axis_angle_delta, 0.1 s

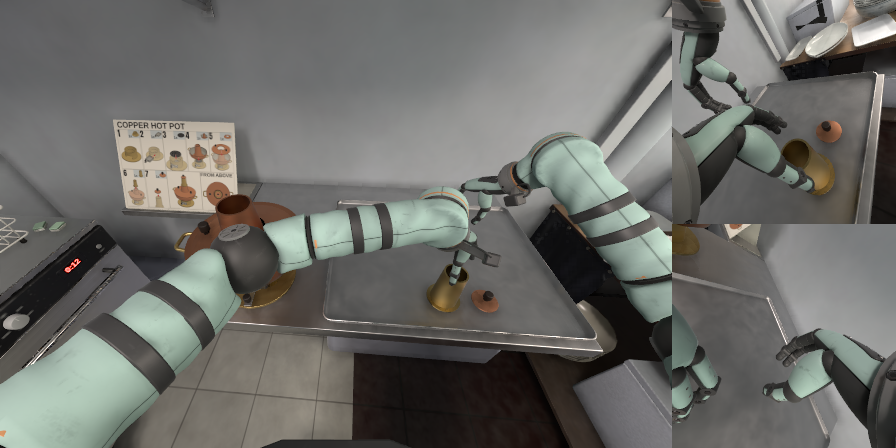R 560 -303 1048, 0 0 -100, 88 47 -1, 36, tips 13 15 105, 20 64 106, 6 64 106. L 441 -262 1005, -16 -19 -97, -76 65 0, 76, tips 12 5 105, 20 -83 106, 5 -83 106. Base. Head 0 37. Camera 131 -2 1407, 74 0 -67, 0 -100 0

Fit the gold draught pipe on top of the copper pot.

right position: 0.0 -0.1 0.0; gripper: 3.6; thumb: 0.0 0.0 0.0; index: 0.0 0.0 0.0; middle: 0.0 0.0 0.0
left position: 0.2 0.0 -0.9; thumb: 0.0 0.0 0.0; index: 0.0 0.0 0.0; middle: 0.0 0.0 0.0
base: 0.0 0.0 0.0
head: -0.1 0.1
